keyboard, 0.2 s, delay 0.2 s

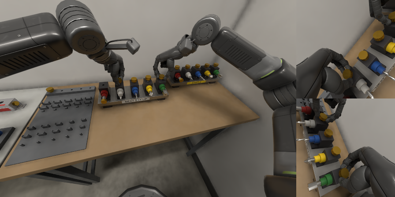R 81 254 393, 1 100 0, -84 1 55, 18, tips 14 30 124, 24 63 125, 6 63 124, -10 40 59, -21 39 53. L -109 253 345, -1 100 0, -9 0 -100, 18, tips 16 -31 124, 24 -64 125, 6 -63 125, -10 -40 60, -21 -40 54. Base. Head -15 31. Camera 363, 5 72 69, 100 -7 0

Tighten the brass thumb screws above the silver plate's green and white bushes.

R> e22 x14 thumb 0 -2 1 index 1 1 1 middle 0 1 0 ring -1 1 0 little 0 1 -1 L> a1 e22 x15 thumb 0 1 1 little 0 -1 -1
